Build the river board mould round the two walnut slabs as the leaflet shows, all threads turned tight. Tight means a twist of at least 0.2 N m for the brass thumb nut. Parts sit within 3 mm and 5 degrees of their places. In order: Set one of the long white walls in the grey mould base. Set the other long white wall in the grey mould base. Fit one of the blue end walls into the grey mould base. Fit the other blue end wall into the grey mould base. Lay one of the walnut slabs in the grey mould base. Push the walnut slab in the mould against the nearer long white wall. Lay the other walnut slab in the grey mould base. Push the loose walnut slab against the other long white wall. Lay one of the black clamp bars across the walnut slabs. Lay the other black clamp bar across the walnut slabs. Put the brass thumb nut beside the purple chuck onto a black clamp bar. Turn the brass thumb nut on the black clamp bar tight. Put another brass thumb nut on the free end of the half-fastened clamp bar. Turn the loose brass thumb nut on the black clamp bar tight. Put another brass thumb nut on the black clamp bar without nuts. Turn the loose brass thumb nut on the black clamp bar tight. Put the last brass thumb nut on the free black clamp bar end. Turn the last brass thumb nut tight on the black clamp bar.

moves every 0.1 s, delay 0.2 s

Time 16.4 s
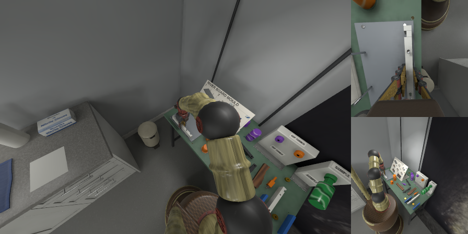C557 R512707365500600500420500440017e529568287

hold
R500497499
hold
hold
hold
R500498498
R500499498
hold
hold
R500499499500500500513
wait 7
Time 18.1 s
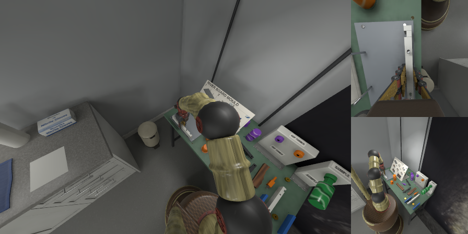C557 R511707365500600500420500440017e529568288

hold
hold
hold
hold
hold
hold
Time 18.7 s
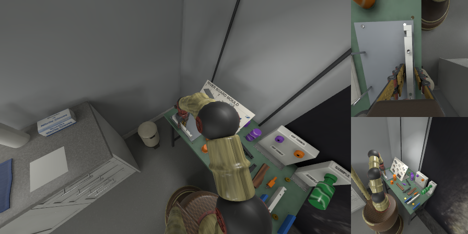C557 R511708365500600500420500440030e529568288

R500487499
R501475498501500500497
R502462496
R505458491
R511461484499498500500
R519472474499496500500
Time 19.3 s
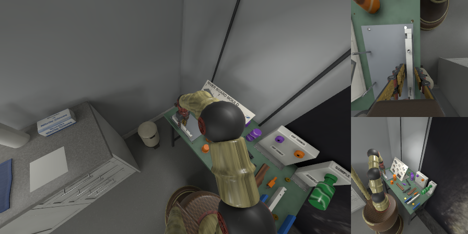C557 R512695363500600501420500440027e530560281

R528485462499493500500
R534493453499490500500
R537498447499486500500
R539499446500483500500
R540500446500482499500
